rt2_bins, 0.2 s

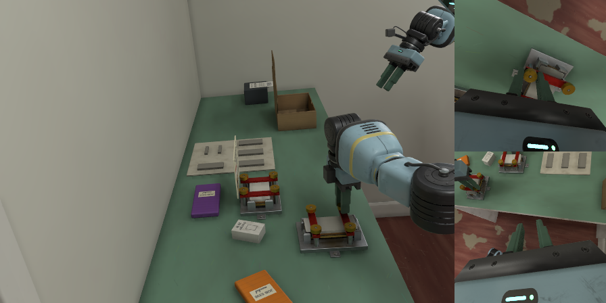R 444 -249 1068, 54 36 -76, 57 -82 0, 26. L 544 158 885, 0 0 -100, -40 91 0, 26. Base. Camera 490 1109 1506, 31 -85 -43, -95 -29 -11

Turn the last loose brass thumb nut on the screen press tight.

0 128 128 128 128 128 128 195 128 128 128 128 128 80 223 128 128 128
